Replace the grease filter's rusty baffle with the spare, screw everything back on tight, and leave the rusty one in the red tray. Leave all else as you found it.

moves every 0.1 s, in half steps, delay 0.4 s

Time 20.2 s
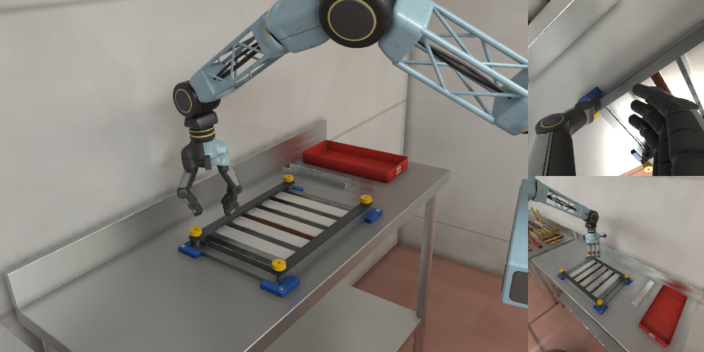C524 R460644533504600500599496513050t500463676i530535678m500536678r470535678e538522469

R488508487500530500500
R496508496500514500500
R500506500500506500500
hold
hold
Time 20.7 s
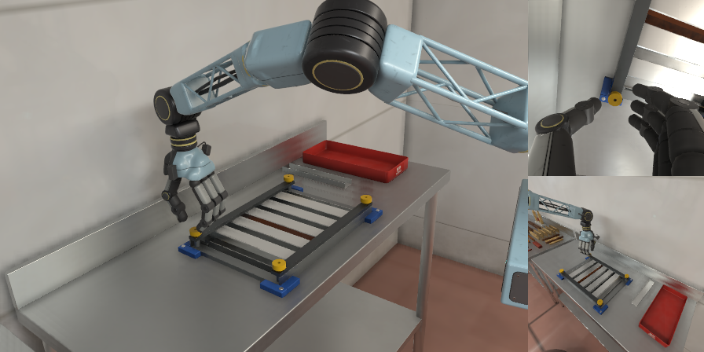C524 R451645522503600498588496453050t500463676i530535678m500536678r470535678e530536450

hold
R500508500t500503500i500496500m500496500r500497500
R499518501t500507500i500493500m500493500r500493500
R499524501500498500500t500510500i500490500m500490500r500490500
R500522503t500512500i500489500m500489500r500489500
R500516500t500512500i500489500m500488500r500489500
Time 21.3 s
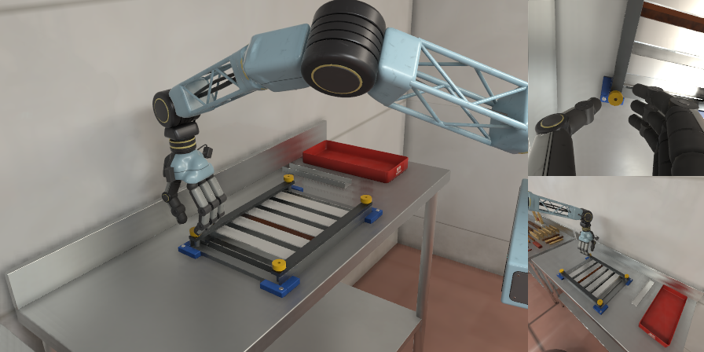C524 R451646522503600498586496449050t500463676i530535678m500536678r470535678e529538449

R500512500500498500500t500502500i500499500m500499500r500499500
Rt500503498i500500499m500498498r500500499
Rt500507496i500498498m500495497r500499498
Rt500511495i500495498m500492497r500495498
R500500500500498500500t500510497r500496499
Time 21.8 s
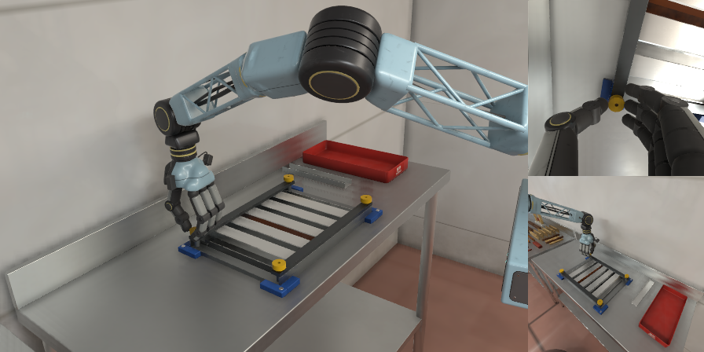C524 R451651522503600498587496450025t500475676i530522678m500524679r470521678e528540450

Rt500506499i500499500m500494499r500499500
Rt500501500i500502501m500495499r500502501
hold
R500500500500496500500t500503499i500501501m500494499r500501501
R500500500500480500500
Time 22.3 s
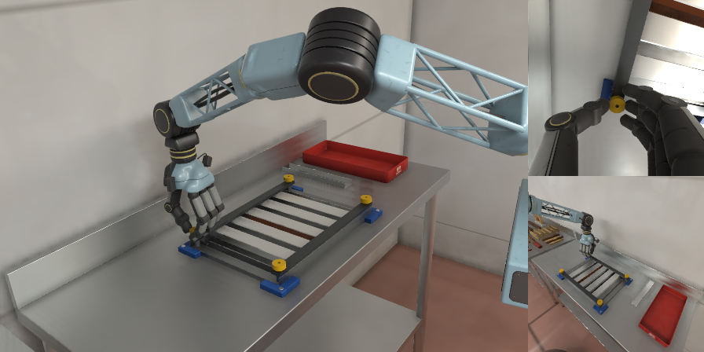C524 R450652522503600498587496452024t500477674i530519676m500525677r470519676e528541450

R500500500500462500500
R499500499500438500500t500504499i500499500r500499500
R499500499499416501500t500506499m500494499r500498500
R499500499499406501500t500507498i500497499m500492498r500497499
R500498500501404501500t500508497e511478512
R500498497501404501500t500509497i500496499m500489497r500497499
